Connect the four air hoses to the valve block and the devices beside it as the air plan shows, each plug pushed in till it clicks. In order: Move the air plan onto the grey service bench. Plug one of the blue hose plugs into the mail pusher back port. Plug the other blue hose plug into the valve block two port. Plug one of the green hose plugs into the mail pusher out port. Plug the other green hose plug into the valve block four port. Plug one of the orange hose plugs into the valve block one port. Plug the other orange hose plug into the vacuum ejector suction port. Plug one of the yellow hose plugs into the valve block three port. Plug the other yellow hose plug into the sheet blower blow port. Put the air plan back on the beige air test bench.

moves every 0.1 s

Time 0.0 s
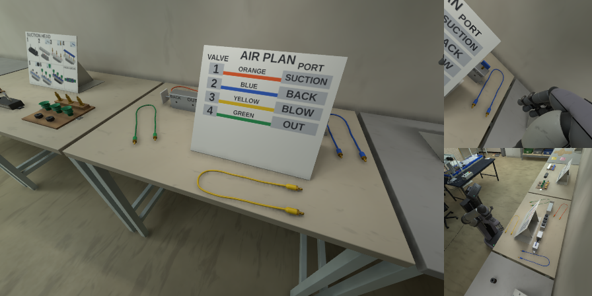C542 R588520317500600500548500588081t513490603i518589604m503590605r489590602e572518235 E529542

R499499500
E490502
E465508
E433515
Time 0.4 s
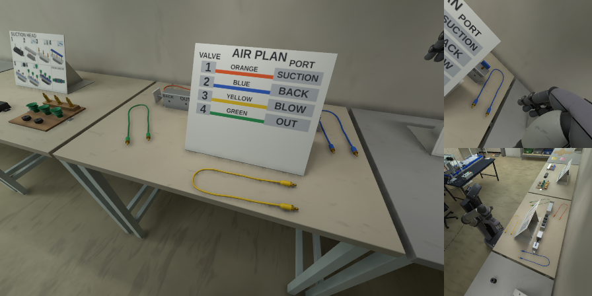C543 R582519323500600500542500591081t513490603i518589604m503590605r489590602e571517240 E525543

E407521
E400522
E416519
hold
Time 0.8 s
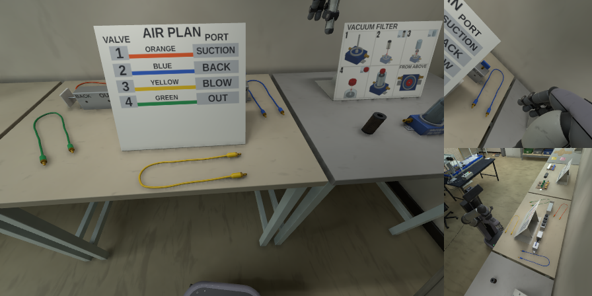C548 R541517348500600500505500600081t513490603i518589604m503590605r489590602e562516266 E503548

hold
hold
hold
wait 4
R498496499e500496500
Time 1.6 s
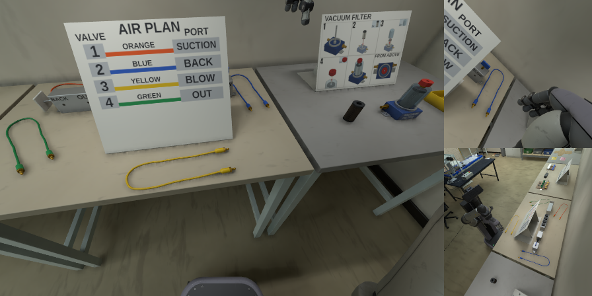C549 R535517350500600500500500600081t513490603i518589604m503590605r489590602e560515270 E500549

R498490499e500491500
R498483499e500483500
R499476499e500477500
R499470499e498473501
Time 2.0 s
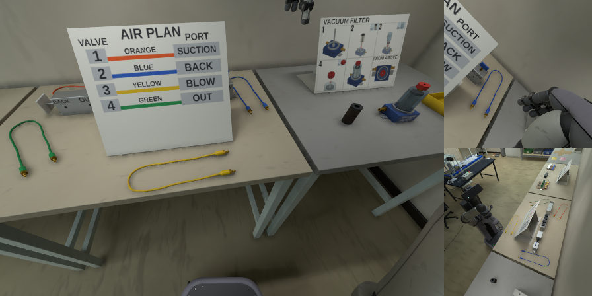C549 R534517350500600500500500600081t513490603i518589604m503590605r489590602e560515270 E500549

R499466500e495471502
R499466500e495471502
R498468500e497471501
R499470499e500471500
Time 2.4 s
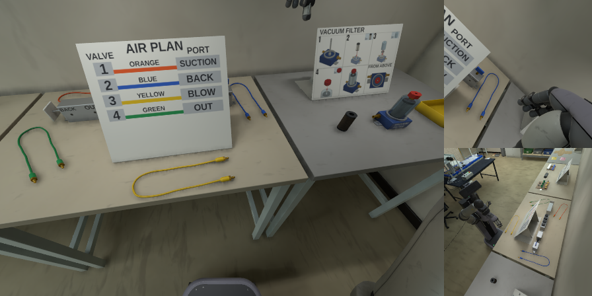C549 R535516350500600500500500600081t513490603i518589604m503590605r489590602e558515270 E500549

R499471499e500471500
R499472499e501472499
R499472499e500472500
R498473500e501473500
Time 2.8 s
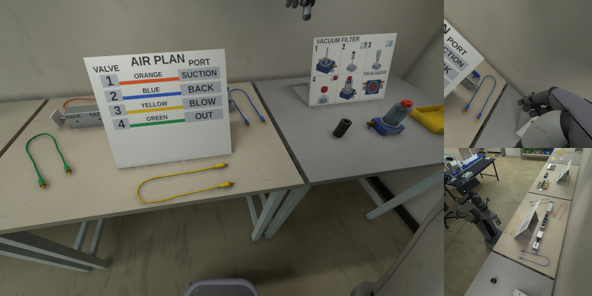C549 R535516350500600500500500600081t513490603i518589604m503590605r489590602e558515270 E500549

R499472500e500472500
R499471500e500472500
R499471499e500472500
R498472499e501472500
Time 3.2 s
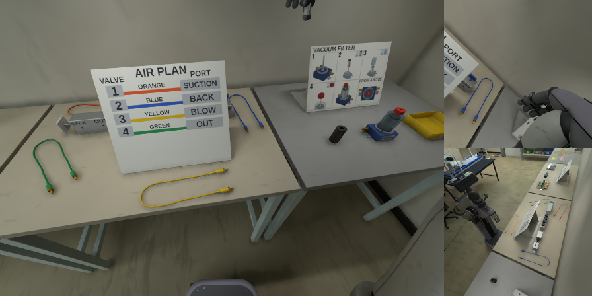C549 R535516350500600500500500600081t513490603i518589604m503590605r489590602e558515270 E500549

R498472499e501472500
R499471499e500471500
R499470499e500472500
R499470499e500472500
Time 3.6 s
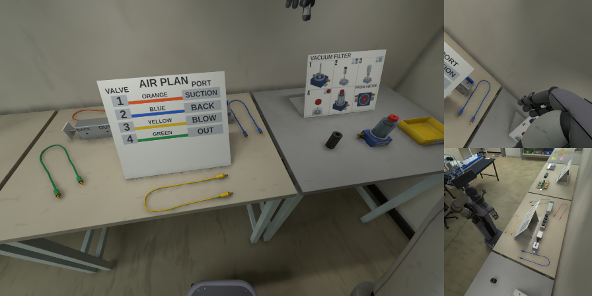C549 R535516350500600500500500600081t513490603i518589604m503590605r489590602e558515270 E500549

R498473499e502472499
R498478500e506472498
R499485500e506479498
hold
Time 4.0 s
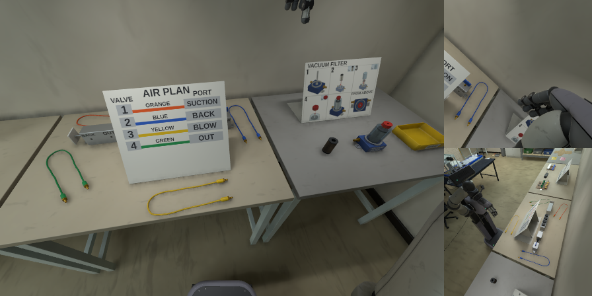C549 R535517350500600500500500600081t513490603i518589604m503590605r489590602e560515270 E500549

R499496499
hold
hold
hold
Rr500497501
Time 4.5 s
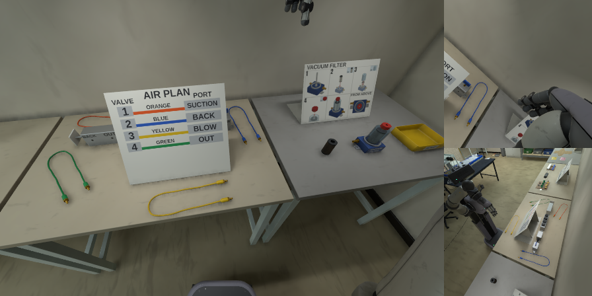C549 R535517350500600500500500600081t513490603i518589604m503590605r489590602e560515270 E500549

Ri501500500m501500500r500480499
Ri502500500r501451484
Rm502500500r502448462
Rr502465457
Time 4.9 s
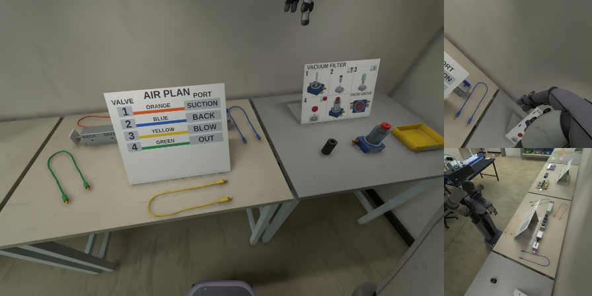C549 R535517350500600500500500600081t513490603i519589604m504590605r490545589e560515270 E500549

hold
Rr500500486
Rr500500494
R496501500t500505501i500492501m500494500
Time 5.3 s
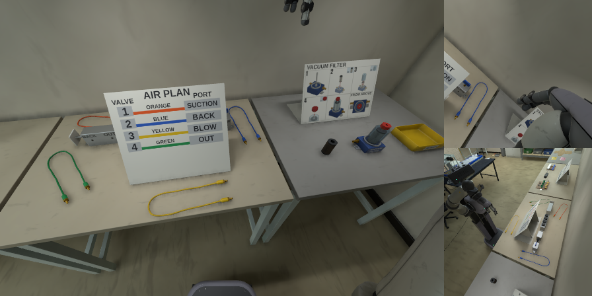C549 R535517350500600500500500600081t513489603i520589604m505590605r491534558e560515270 E500549

R489507500t500512501m500488500
R479514502499500500500t500511501m500488500
R467523503497500500500t500506500i500495500m500495500
R457530504496500500500t500502500i500497500
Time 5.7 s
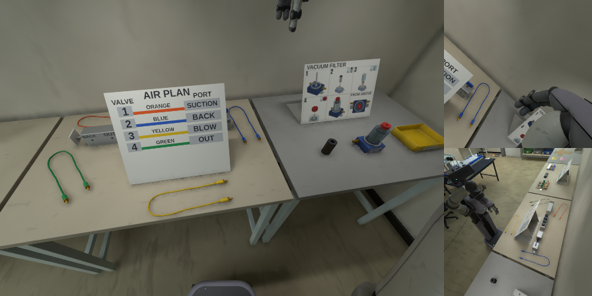C549 R531520350500600500500500600067t513500605i520581605m505578605r491534556e559515270 E500549

R449536506495500500500t500511501i500494501m500495500r500500499
R445540506495500500500t500502500i501500500m500499500r501500500
R444541506494500500500t500510500i500496500m500495500r500500499e475506518
R443542506494500500500t500496499i500500499m500501500r500500501e472508519
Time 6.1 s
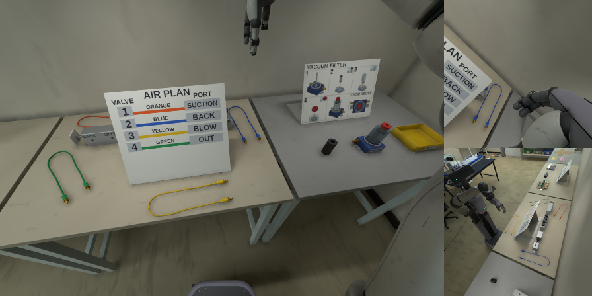C549 R516531352500600494500506600058t513506605i520577606m505576605r492534555e553516274 E500549

R443542506494500500500e469511521
R443542506494500500500i500501500
R443542506495500500500t500497500
R443541506495500500500
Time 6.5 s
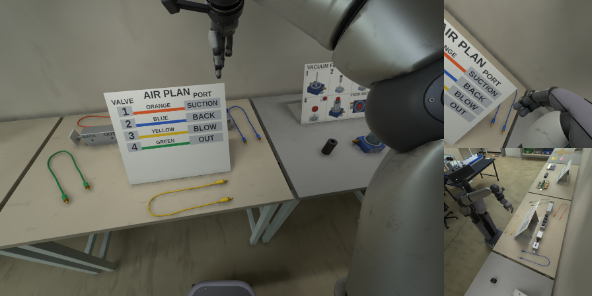C549 R498545354500599487500513599061t513503604i520576605m505577605r492534556e542519280 E500549

R444541506495500500500
R446539506495500500500
R452536505495500500500
R459530504
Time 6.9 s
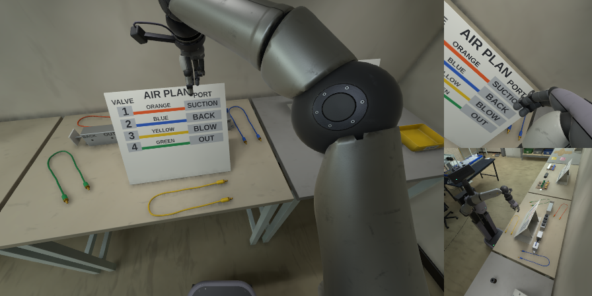C549 R480558356501598481500519598062t513502604i520576605m505577605r492534556e528526286 E500549

R469523502497500501500
R478516501
R487509500
R494504500500500500500
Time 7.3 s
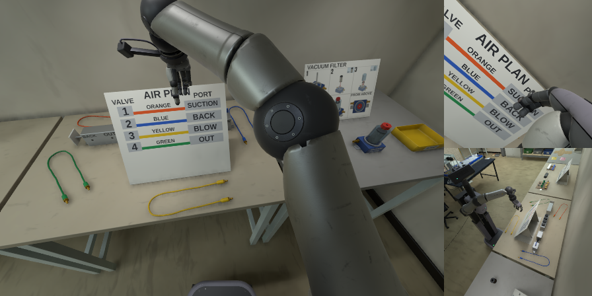C549 R470566357500597478500522597062t513502604i520576605m505577605r492534556e520532288 E500549

hold
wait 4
R499498498
hold
hold
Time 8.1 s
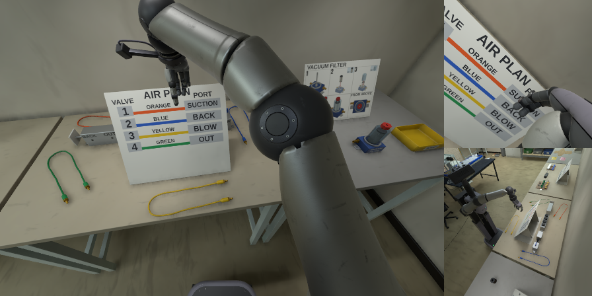C549 R470566357500598478500522598062t513502604i520576605m505577605r492534556e519532288 E500549

hold
hold
B505499503
B517498508
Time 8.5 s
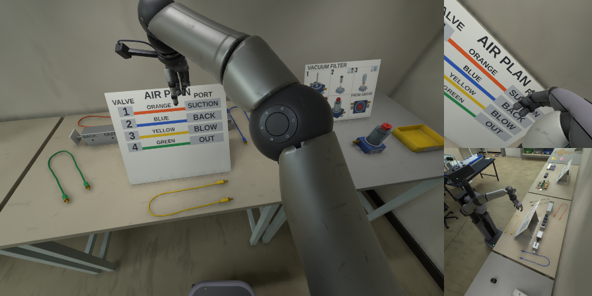C549 R469566357500598478500522598062t513502604i520576605m505577605r492534556e519532289 E500549

B532496516
B545495523
B555493528
B560493530
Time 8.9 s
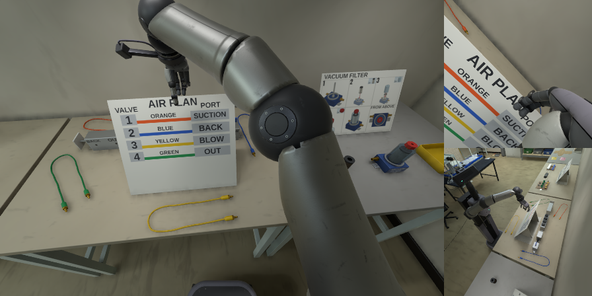C549 R469566357500598478500522598062t513502604i520576605m505577605r492534556e519532285 E500549

B561493530
B556494528
B548494524
B535496518
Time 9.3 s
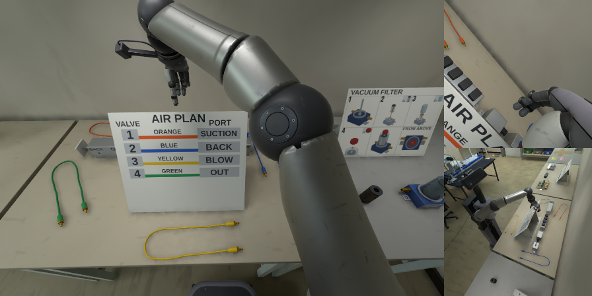C549 R469566357500597478500522597062t513502604i520576605m505577605r492534556e519532287 E500549

B521497511
hold
hold
hold
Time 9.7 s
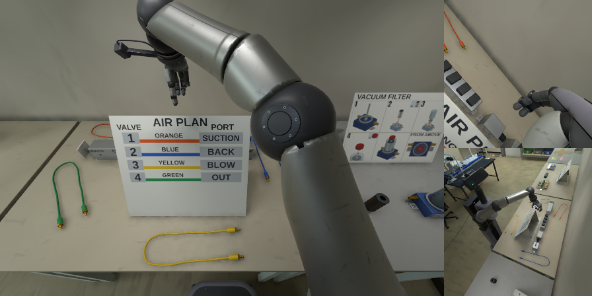C549 R469566357500598478500522598062t513502604i520576605m505577605r492534556e520532288 E500549

hold
hold
hold
hold
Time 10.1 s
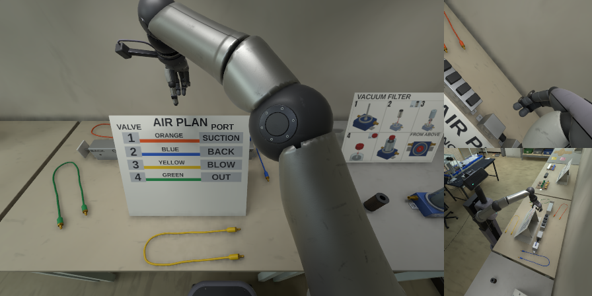C549 R469566357500598478500522598062t513502604i520576605m505577605r492534556e519532288 E500549

hold
hold
hold
hold
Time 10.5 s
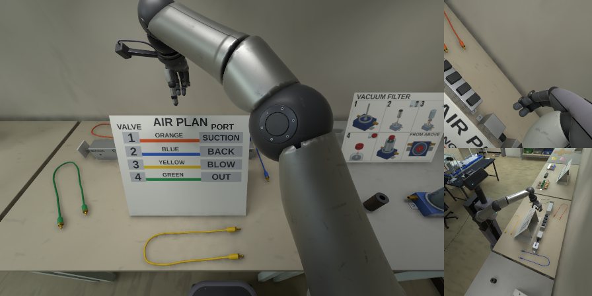C549 R469566357500598478500522598062t513502604i520576605m505577605r492534556e519532288 E500549

R498508498t500508500i500493500m500493500
R497517495t500504500i500499500m500498500r500500499
R496529491t501517499i500493500m500492499r500500498
R496535487500499500500t500504500m500495500r500500499
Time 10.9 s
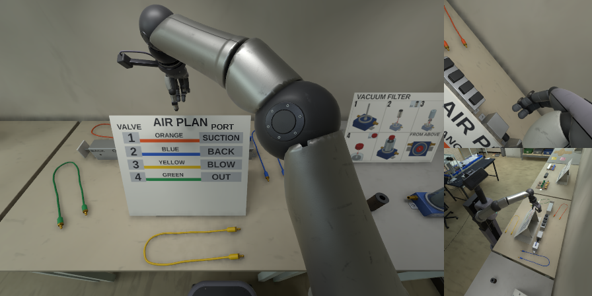C549 R469572356500598478500522598047t513512604i520571606m505571605r492534555e521532288 E500549

R496538484t500504500i500496500
R498536482t499500500i500495500m500496500r500500501
R499530483t500513498i500494499m500494499r500501500
R499522486t500501500i500497500m500498500r500500501
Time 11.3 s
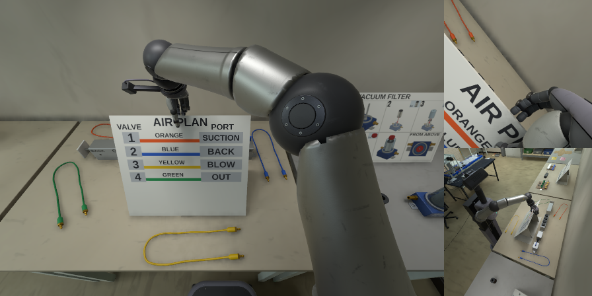C549 R468582351501598478499522598039t513515604i520566605m505566605r492534555e525529287 E500549

R500513491t501510498i500495499m500494499r500500499
Rt500494501i500501501m500501501r500500501
R500503497i500501500
hold
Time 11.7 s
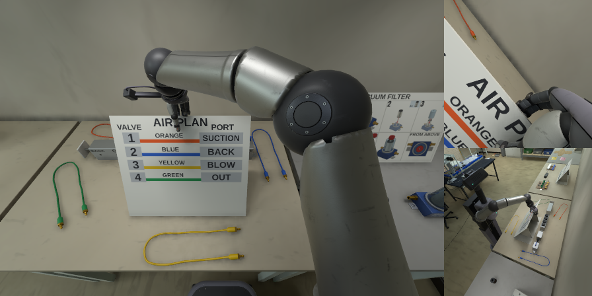C549 R468585349500598478499522598037t513515604i520565605m505565605r491534554e525528287 E500549

hold
R499503498
Rt500506500i500495500m500494500
Rt500506500r500500501
hold
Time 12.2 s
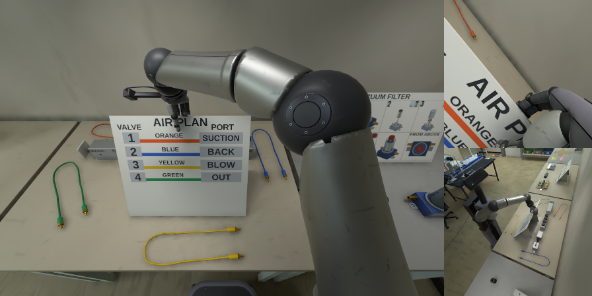C549 R468585349501598478499522598032t513517605i520562605m505561606r491534554e525528287 E500549

Rt500505500i500495500m500494500
Rt500504500i500495500m500494500
Rt500505500m500494500
Rt500505500i500495500m500494500
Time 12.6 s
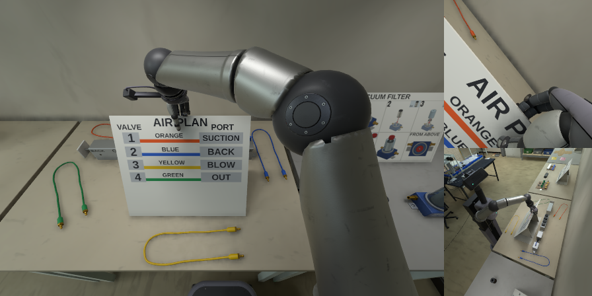C549 R468585349501598478499522598020t513523605i520556605m505554606r491534554e525528287 E500549

Rt500505500i500495500m500494500
Rt500505500i500495500m500494500
Rt500505500i500495500m500494500
Rt500505500i500495500m500494500
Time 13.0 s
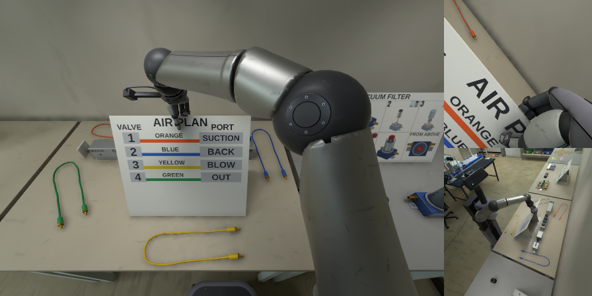C549 R468585349501598478499522598009t513528605i520551605m505548606r491534554e525528287 E500549

Rt500505500i500495500m500494500
Rt500505500i500495500m500496499
Rt500501500i500495500m500498499
Rt500503499i500498500m500497499
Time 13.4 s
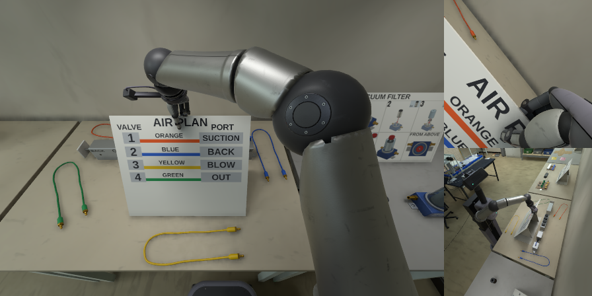C549 R468585349501598478499522598001t513531605i520545606m505544606r491534554e525528287 E500549

Rt500507498i499498499m500495498
Rt501512496i499497498m499493497r500500498
Rt501513495i499496498m499493496
Rt501513495i499496498m499492496r500500498
Rr500500498
Rr500500498
hold
Rr500500498
hold
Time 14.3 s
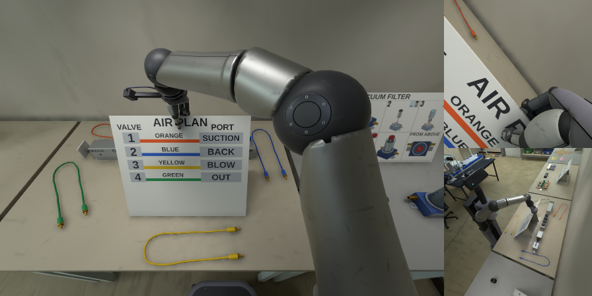C549 R468585349500598478499522598000t513532604i519544605m506543606r491535550e525528287 E500549

R499501496
R499495488r500501498e506494496
R499489476
R499481463
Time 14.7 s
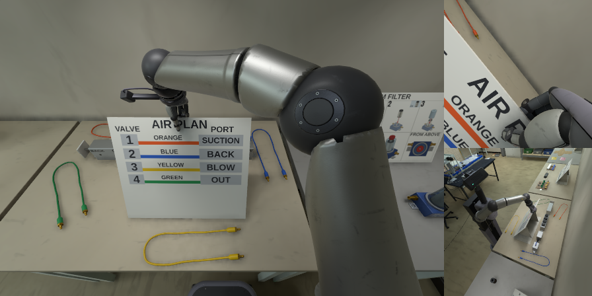C549 R468584345500597478499522597000t513533604i519544605m506543606r491536548e527526285 E500549

R500475454t501512496m498492496r500500498
R500472449
R500469449e515474471
R500461459e513479475
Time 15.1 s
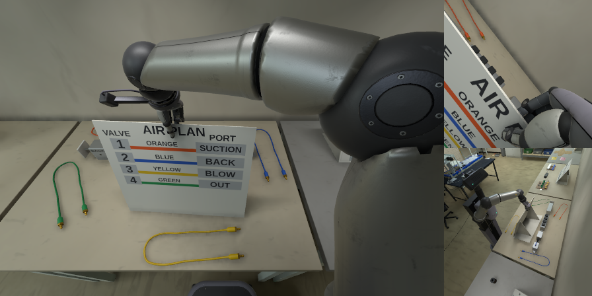C549 R468577332500598478499522598000t513532605i519544605m504543606r491536547e531517277 E500549

R500452471e510485480
R500445483e504489485
R500441491e499493489
R499440495e494496492
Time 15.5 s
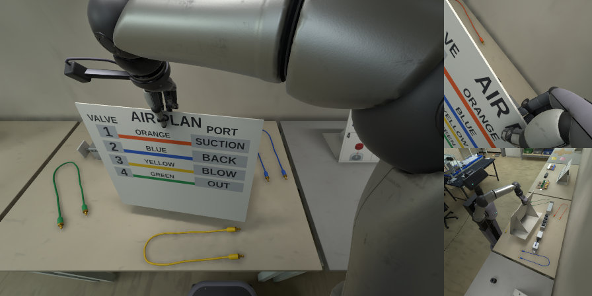C549 R468559324500598478499522598000t513532605i519545605m504542606r491536547e533513271 E500549

R499440498
R499440499
R500442499
R500448499
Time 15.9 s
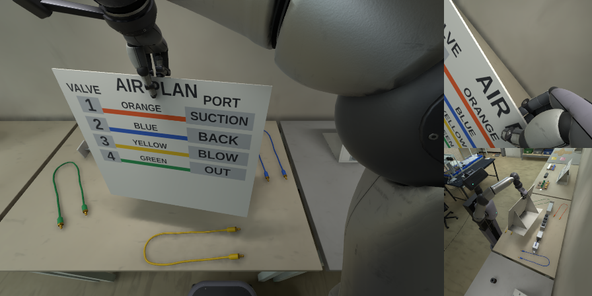C549 R468542324500598478499522598000t513532605i519545605m504542606r491536547e529513269 E500549

R500457499
R500472499t499512496
R500485499
hold
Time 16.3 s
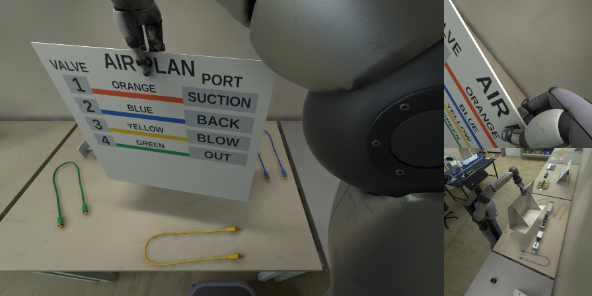C549 R468532324500598478499522598000t513532605i519545605m504542606r491536547e524514269 E500549

hold
hold
hold
hold
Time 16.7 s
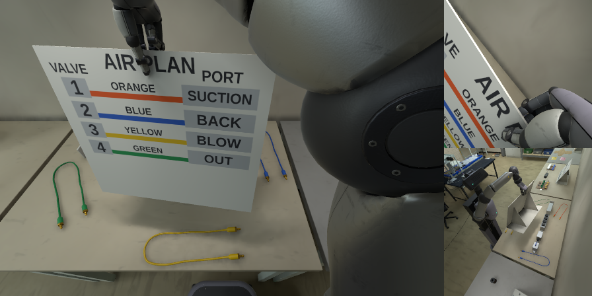C549 R468531324500598478499522598000t513532605i519545605m504542606r491536547e524514269 E500549

hold
R500500499
hold
hold
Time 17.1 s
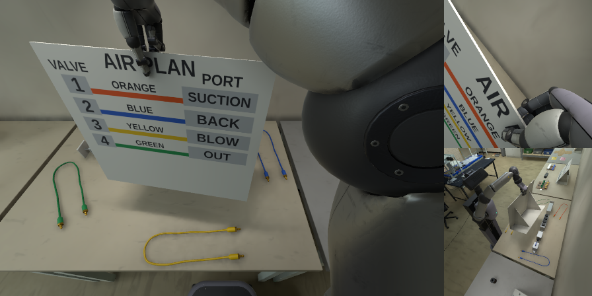C549 R468532324500598478499522598000t513532605i519545605m504542606r491536547e524514269 E500549

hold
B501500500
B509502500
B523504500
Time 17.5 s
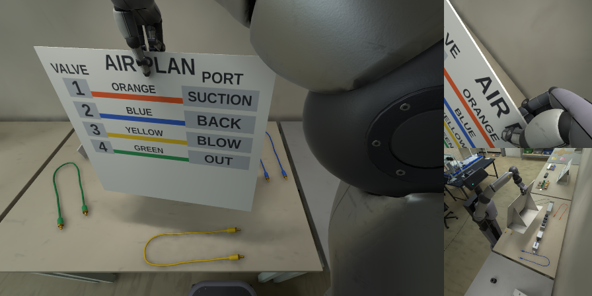C549 R468531324500598478499522598000t513532605i519545605m504542606r491536547e524514270 E500549

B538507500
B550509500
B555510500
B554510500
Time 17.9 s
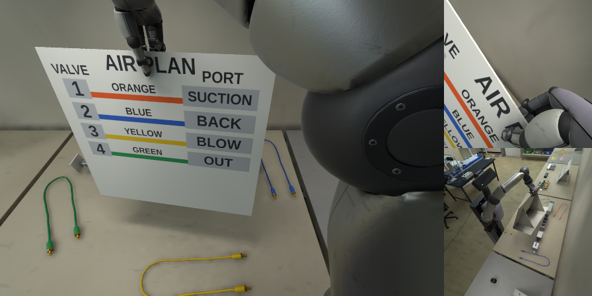C549 R468532324500597478499522597000t513532605i519545605m504542606r491536547e524514265 E500549

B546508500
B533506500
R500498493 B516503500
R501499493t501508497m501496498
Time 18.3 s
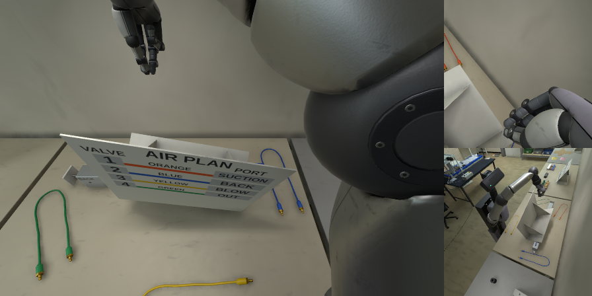C549 R468532323500597478499522597000t512537604i519543604m504540605r491536547e524513267 E500549

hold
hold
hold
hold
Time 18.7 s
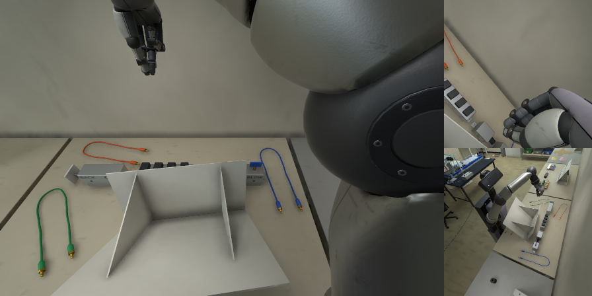C549 R468531324500598478499522598000t513536604i519543604m506540605r491536547e524513269 E500549

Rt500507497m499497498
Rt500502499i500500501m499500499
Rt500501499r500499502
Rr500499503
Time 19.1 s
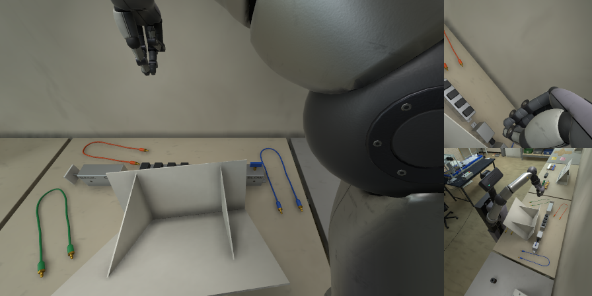C549 R468532324500598478499522598000t513536604i519544606m505541605r491536547e524513269 E500549

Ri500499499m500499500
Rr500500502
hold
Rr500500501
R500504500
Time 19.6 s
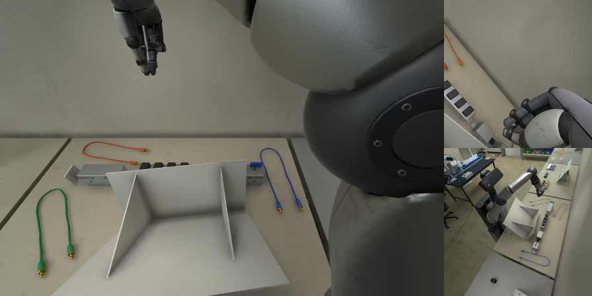C549 R468532324500598478499522598000t514536603i520544605m505541605r491535550e524513269 E500549

R501516502500499500500t499496501i500505501m500506500r500499502
R503532504t499488501i501511501m500514501r500499504
R505548507500497500500t499485501i501513500m500516500r500499504
R507560508500497500500i500511500m500513500r500499504
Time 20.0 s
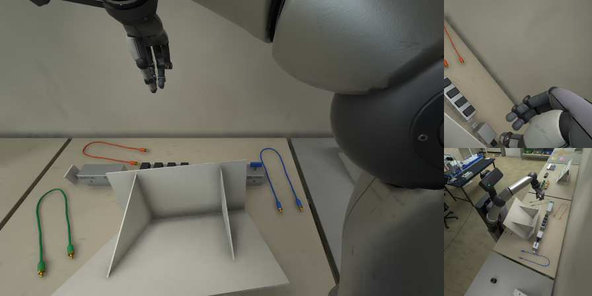C549 R469542326501598478498522598017t513525604i520555605m505554605r491534554e528513269 E500549

R508568509500496500500t500493500e525503510
R507571509r500500501e521505513
R507573509500497500500e517508515
R507573509500496500500
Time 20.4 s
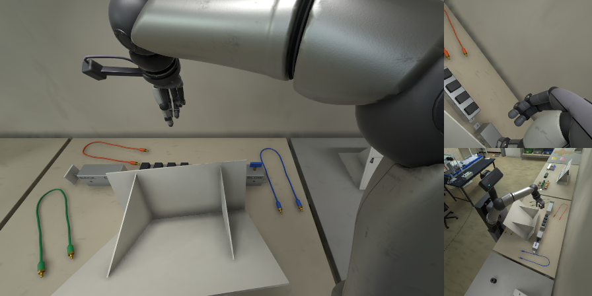C549 R471562328502598478495522597026t513520604i520559605m505559605r491534556e535514273 E500549

R507573508500496500500
R507573505500496501500
R506574501500496501500e500512515
R506571497e496511514
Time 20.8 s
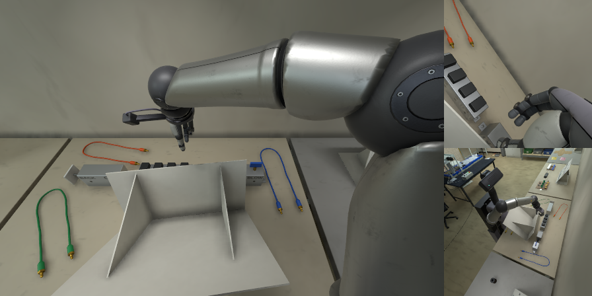C549 R474588331502598478490522597026t513520604i520559605m505559605r491534555e536517278 E500549

R505566492500498500500e491510511
R503557489e488507507
R502546487
R501533489
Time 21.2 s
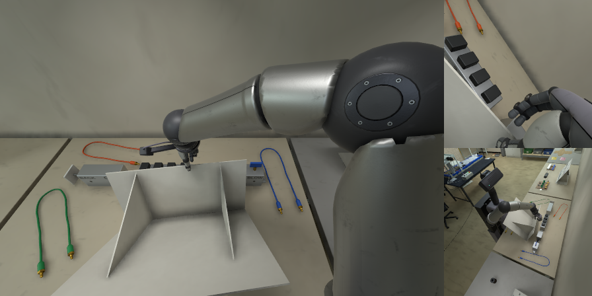C549 R475606327503598478488522597026t513520604i520559605m505559605r491534555e533520281 E500549

R501520493
hold
hold
hold
